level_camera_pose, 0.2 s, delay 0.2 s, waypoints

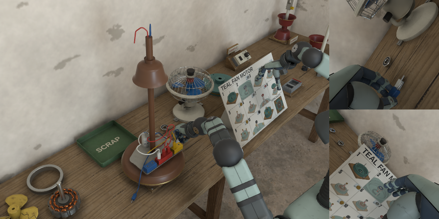R 413 747 1134, 0 100 0, -60 0 80, 81, tips 13 -10 103, 18 89 104, 3 90 105, -11 90 102. L 75 1004 1075, -9 99 8, 59 12 -80, 7, tips 13 -30 105, 20 -50 105, 6 -49 106, -8 -35 48. Camera 1060, 0 61 79, 100 0 0
R603687533500600500440500580081t500500500i500500500m500500500r500500500 L519751519491599508559512420007t500500500i500500500m500500500r500500500

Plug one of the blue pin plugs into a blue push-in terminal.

R603687534500600500441500581081 L519736519462589525533538414000t502481492i499508497m499511495
